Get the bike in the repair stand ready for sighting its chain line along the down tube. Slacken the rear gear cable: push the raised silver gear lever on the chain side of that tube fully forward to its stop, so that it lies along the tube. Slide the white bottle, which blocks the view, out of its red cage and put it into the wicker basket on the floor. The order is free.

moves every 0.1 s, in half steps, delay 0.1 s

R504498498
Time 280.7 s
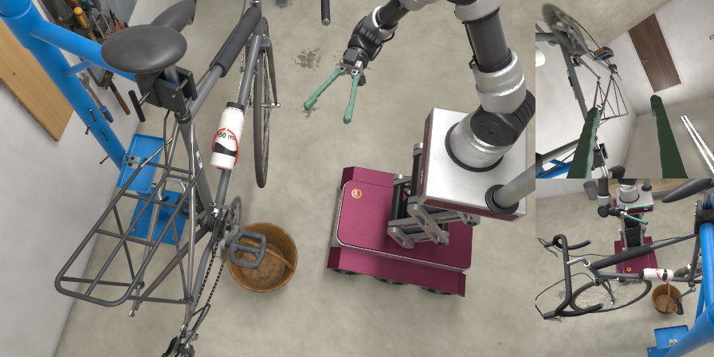C568 R533746388454507411586477454096e603665426

R498504503506502499500
R490512508515506495500
R481520514525508495500
R478524519530510494500
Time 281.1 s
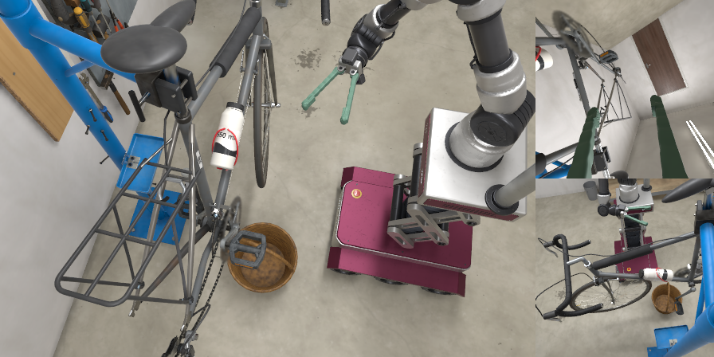C568 R530749390451517414583480449096e604663423

R474526526534512491500
R472524527534514491500
R473522530534516491500
R475522531534516491500
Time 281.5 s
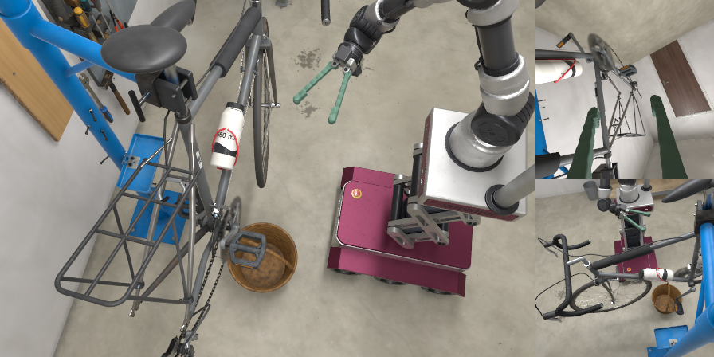C568 R523755396446540426577489437096e608658416

R475520534534516491500
R474518536533516493500
R474516536533518493500
R476514537535518494500
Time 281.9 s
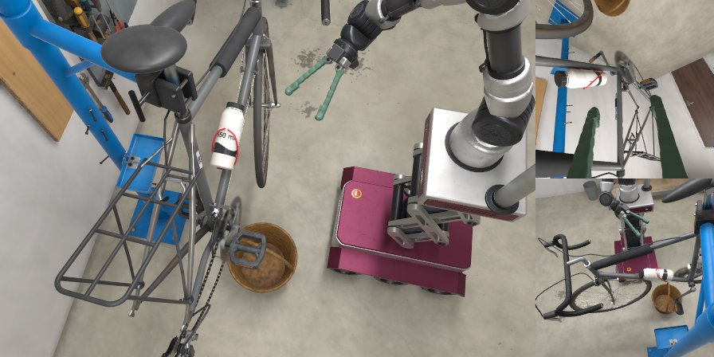C568 R517759403441559445569501427096e612655409

R479514536535518494500
R476514537533518493500
R475516534533518493500
R475516534535518494500
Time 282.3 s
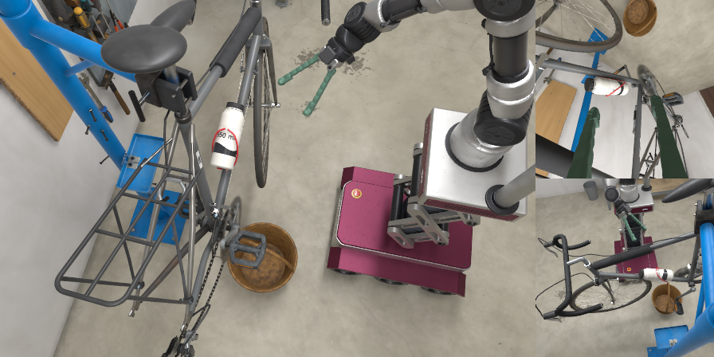C568 R511763411439573469560517422096e613653403

R478518533534518496500
R478522533534518496500
R478526533534516496500
R476530532535516494460
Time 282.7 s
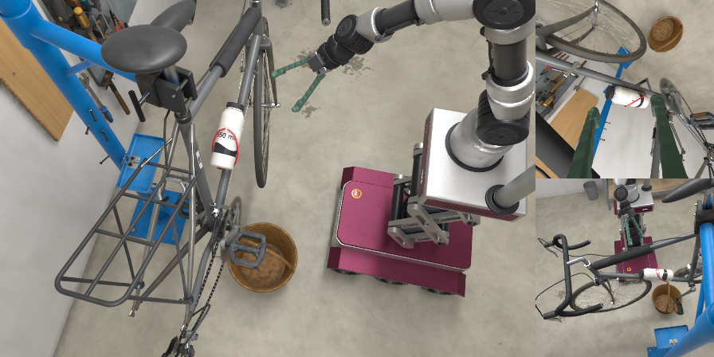C568 R505768419440580496551535421096e610653399

R478534533534516496460
R476534532534516499460
R478538538534516499460
R476538537536516500460
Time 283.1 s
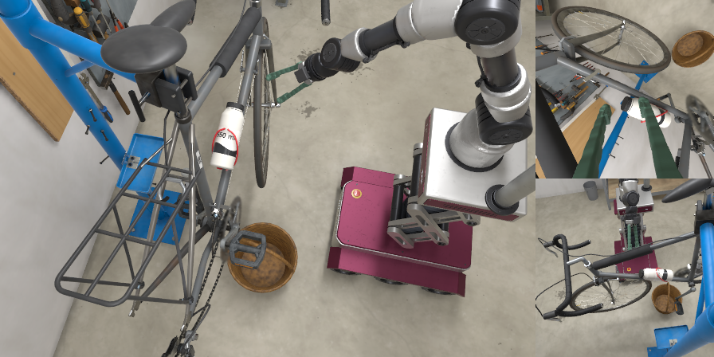C568 R499774427443579523543553427038e600658390

R476538537536516500462
R478538541537516503500
R480534537531512504500
R487532534527512503500
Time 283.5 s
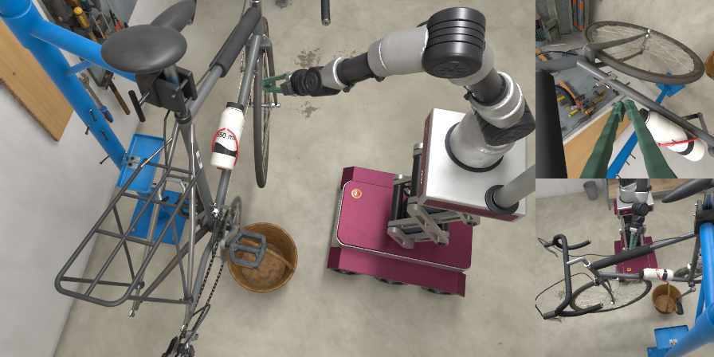C568 R492782435446570547536570438000e586668380

R494518520518508502500
R503508507
hold
hold
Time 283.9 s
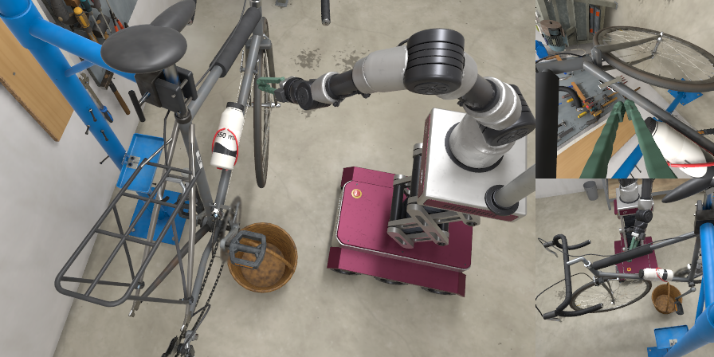C568 R491784437447565555533575443000e582673376

hold
hold
hold
R511502502
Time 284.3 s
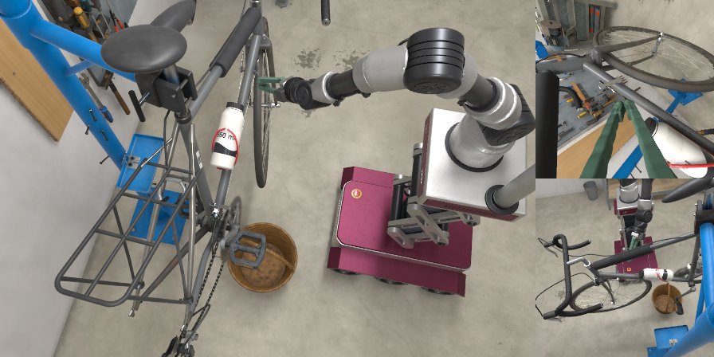C568 R491784437447565555533575443000e582673376

hold
hold
hold
R495514526
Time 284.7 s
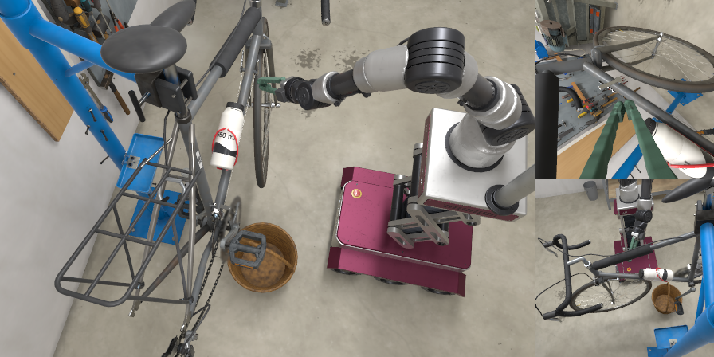C568 R491784437447565554533575443000e582672376

R482528546
R479532558500498500500
R483524558
R498504554
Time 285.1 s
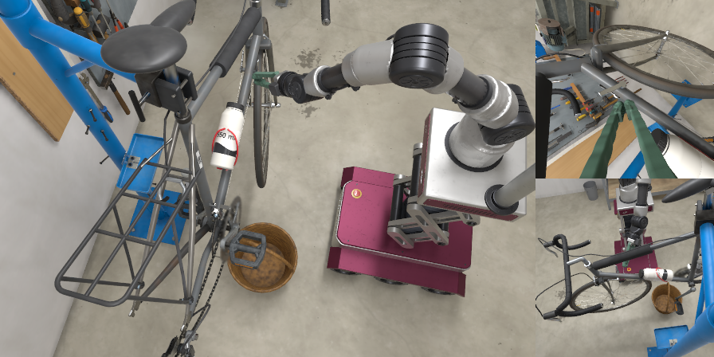C568 R485790448447565554534575443000e576678385

R510490547
R514484548
R518490550
R519500551
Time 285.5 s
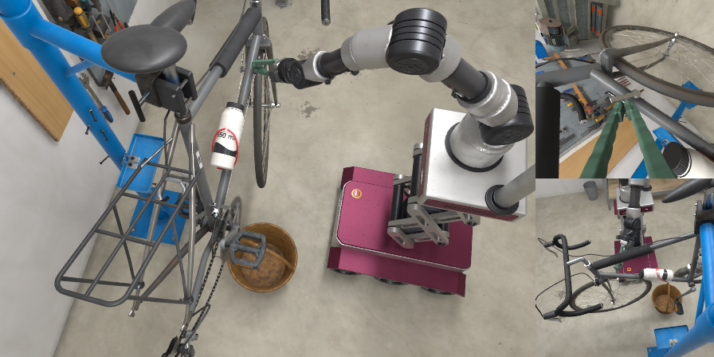C568 R486787457447565554534575443000e577677393

R519510548
R519518541
R515522532
R511516519
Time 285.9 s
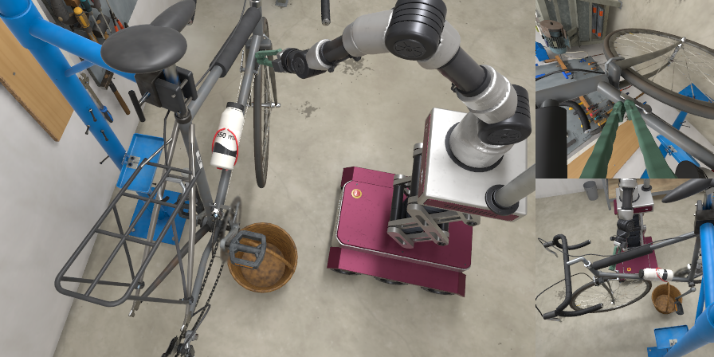C568 R489790466447565554534575443000e577678402

hold
hold
hold
R511484483499490497500
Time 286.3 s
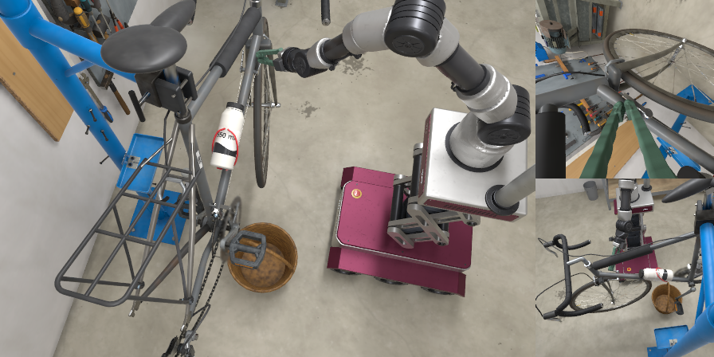C568 R489790466446565554534575443000e577678403

R511464462499480494540
R506458447497470493540
R498474441497466491540
R490490446495464489540
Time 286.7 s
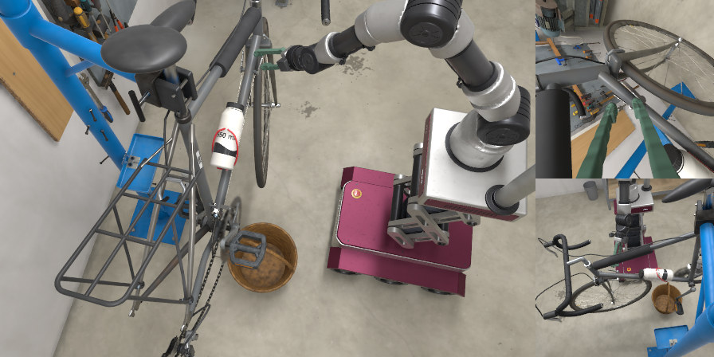C568 R489784456440568542548572451045e586670405

R486502448495464489540
R485502450495462489536
R486502448495462489500
R485502450495464489500
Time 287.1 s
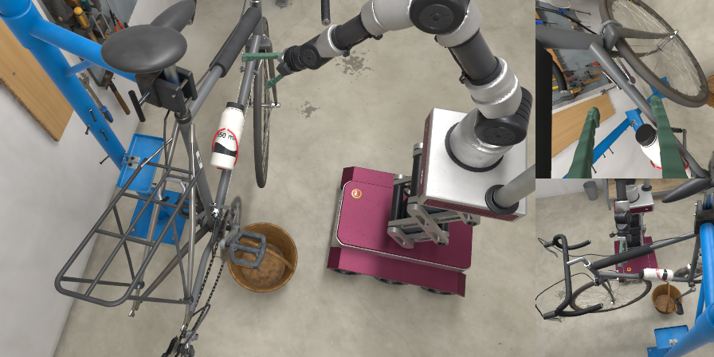C568 R485784444437575523566566465096e589669413

R485504450494464491500
R485502447494462491500
R486502448494462491500
R486502448495462489500
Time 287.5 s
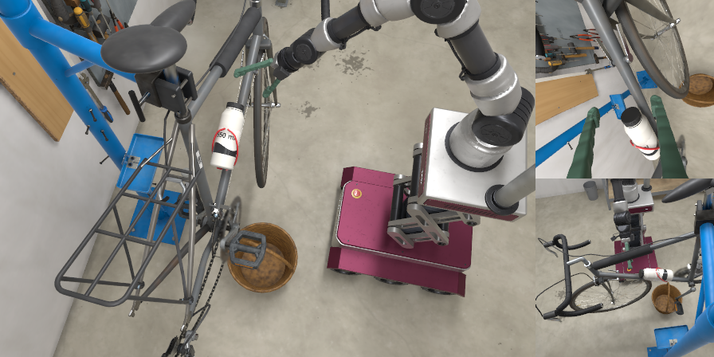C568 R481785433440580503578560482096e590671420

R487504451497464491500
R489502459497470493500
R495500471496478495500
R499498483497488498500
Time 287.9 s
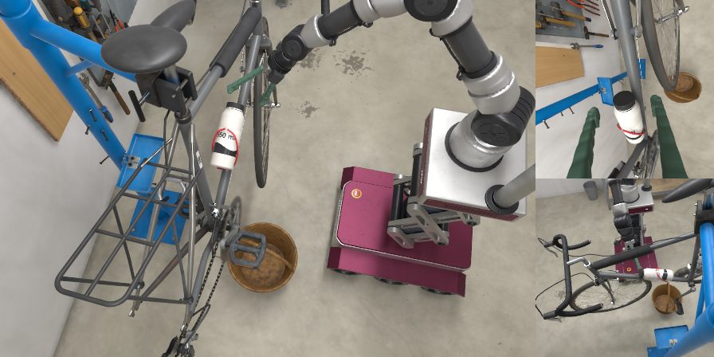C568 R478786424446583489584555499096e588675424

R502498494
hold
hold
hold
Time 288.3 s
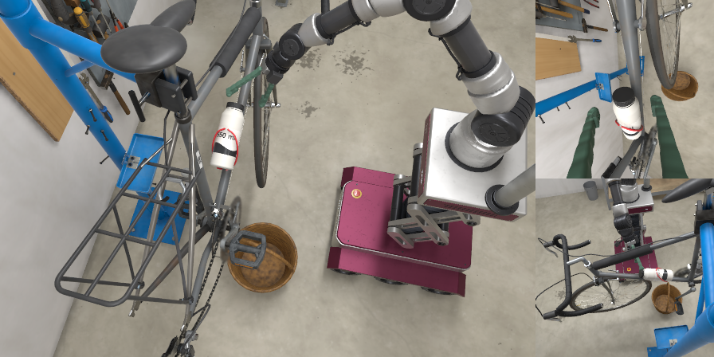C568 R478786423446583487584554500096e588675425

hold
R491516496
R480534494
R475542491
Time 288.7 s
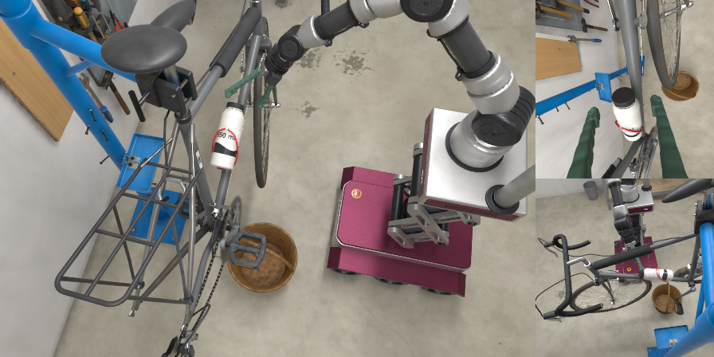C568 R475790423446583487584554500096e584678425

R475540491499500502460
R477538492499500502460
R481534492500500500460
R489518495500502500460
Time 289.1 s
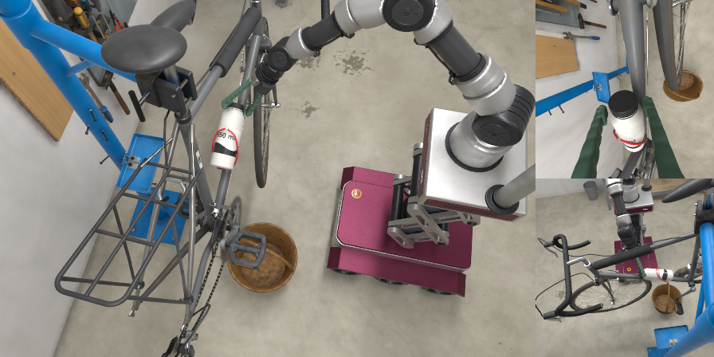C568 R469798422446583487584554500053e578686425

R501510496500500500490
R502508494500500500490
R502508494500500500490
hold
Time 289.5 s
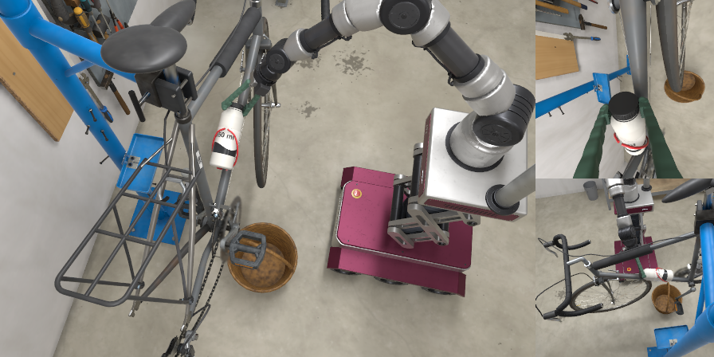C568 R469798422446583487584555500052e577686424

hold
hold
R508498520
R514490548
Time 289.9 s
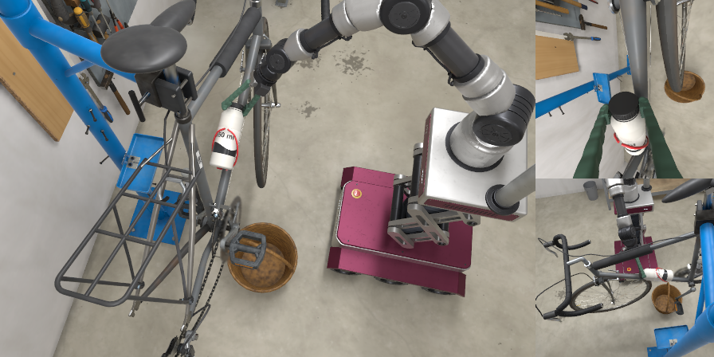C568 R469798422446583487584555500052e578686425

R519480573
R522476579
R523476575
R522474572
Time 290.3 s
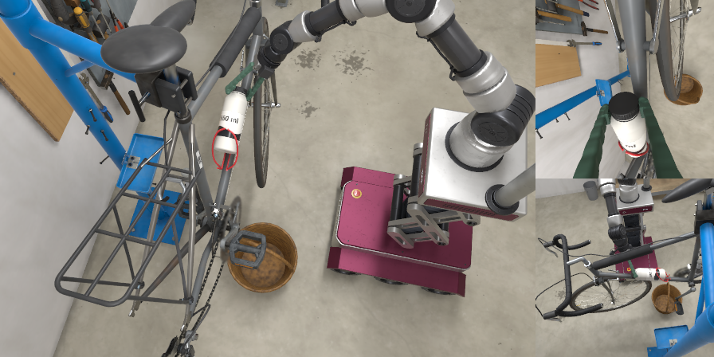C568 R472794437446583487584555499052e583685434

R527472572
R535472559500500500500e502524533
R556474520
R578480479
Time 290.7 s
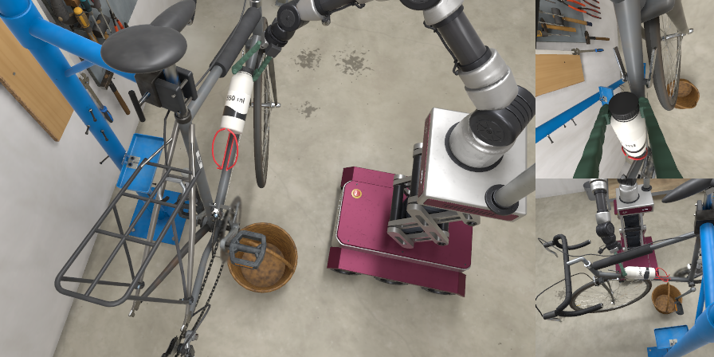C568 R479788448445582487583556498052e592682440

R593494453506492499500
R582510444509486501500
R564540442512482503500
R552562439518476505500
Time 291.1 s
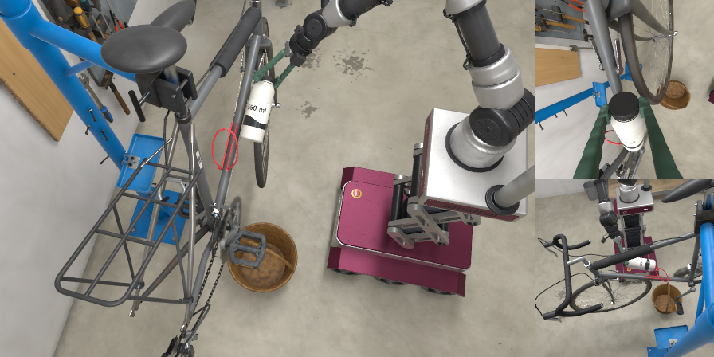C568 R496791437445583489582556510051e601674440

R545572439522474507500
R541576438522474507500
R535578439522472507500
R530578440523472508500
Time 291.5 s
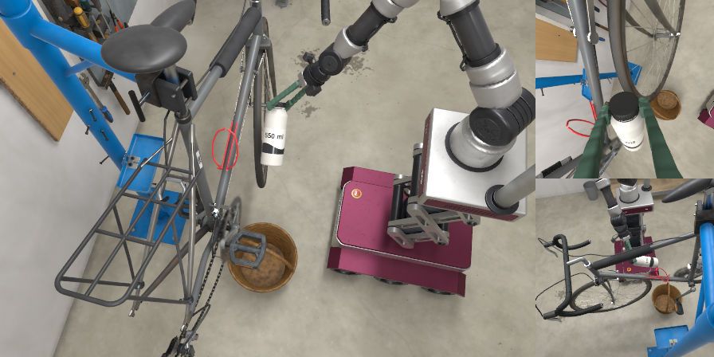C568 R504808424442581491574557535051e595680441

R525576440523474508500
R522574438523474508500
R518574436523472508500
R516574436523472508500
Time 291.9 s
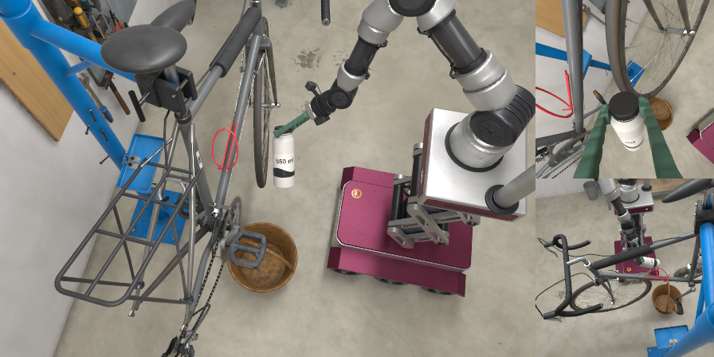C568 R508825411438578493561553559051e580691436

R510574437523474508500
R503572437523474508500
R497570436525474509500
R496570437523474508500
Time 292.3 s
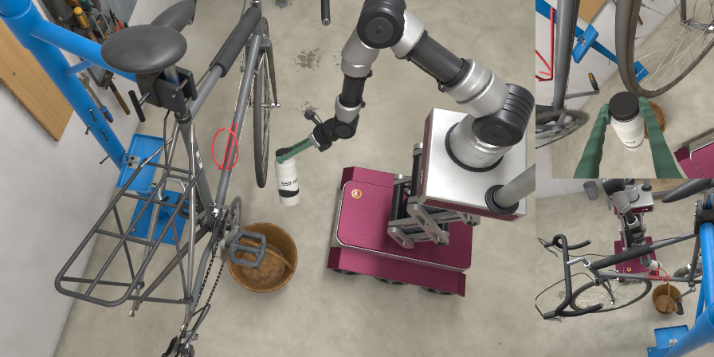C568 R508841397435575494544544579051e565706424

R494570436523474508500
R490568436523472508500
R482566433525472509500
R476564434525474509500
